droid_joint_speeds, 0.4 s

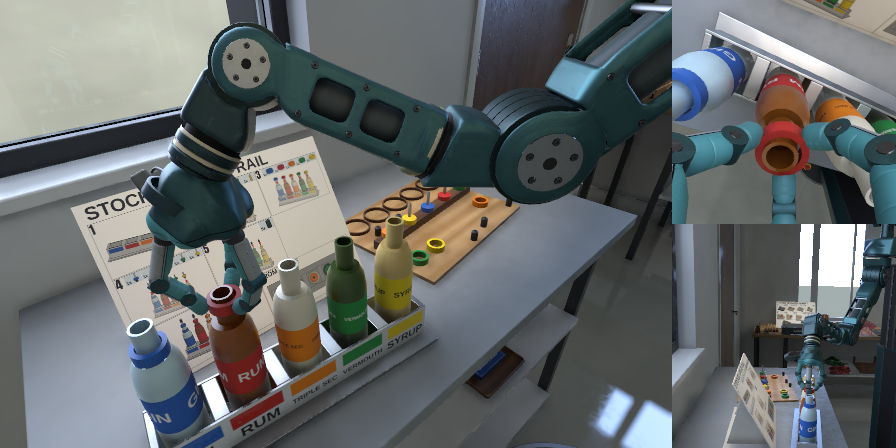R joints -24 38 77 19 -79 152, 569 262 219, 1 1 -100, -58 -81 -1, 32, tips 0 -26 151, 20 12 151, -21 12 151. Torso joints 783. Base. Camera 293 481 503, 42 -74 -52, -89 -46 -6

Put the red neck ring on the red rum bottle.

[0.00, -0.04, -0.12, 0.01, 0.15, -0.05, 0.88, 0.000, 0.000, 0.000, 0.000, 0.000, 0.000, 0.000, 0.000, 0.000, 0.000, 0.000, 0.000, 0.000]
